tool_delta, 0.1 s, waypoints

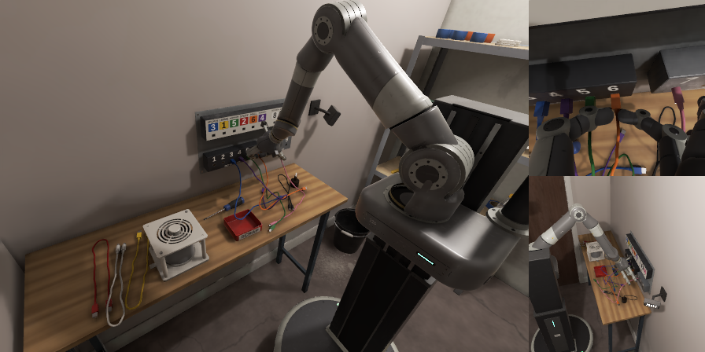R 14 576 1038, -35 80 48, 87 9 49, 5, tips 0 -17 158, 30 126 155, 0 11 159, -30 126 155. Base. Camera 1562, 4 55 84, 100 -7 0

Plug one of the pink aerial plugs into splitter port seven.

R510499512497500500495t500505498i500500500m500493497r500500499 B501500500
